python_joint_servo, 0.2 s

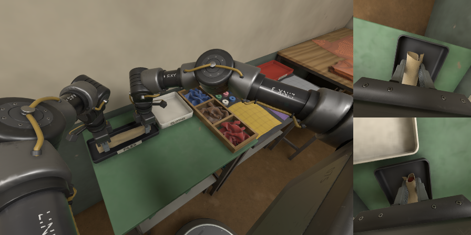R joints 93 -13 -129 43 -60 32 67, 636 -9 28, 0 5 -100, -100 5 0, 19. L joints 96 6 -126 57 -65 22 52, 649 175 37, 0 5 -100, 100 -5 0, 32. Torso joints 755. Base. Camera 198 175 615, 52 -43 -74, -60 -80 5
right.servo_j([1.623, -0.231, -2.251, 0.746, -1.049, 0.550, 1.162])
right.gripper.move(0.019)
left.servo_j([1.678, 0.100, -2.195, 0.997, -1.132, 0.382, 0.901])
left.gripper.move(0.032)
torso.move(0.755)
base.move(0.000, 0.000, 0.000)

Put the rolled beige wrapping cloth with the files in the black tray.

right.servo_j([1.613, -0.253, -2.283, 0.692, -1.043, 0.588, 1.145])
right.gripper.move(0.017)
left.servo_j([1.670, 0.082, -2.209, 0.954, -1.129, 0.402, 0.881])
left.gripper.move(0.029)
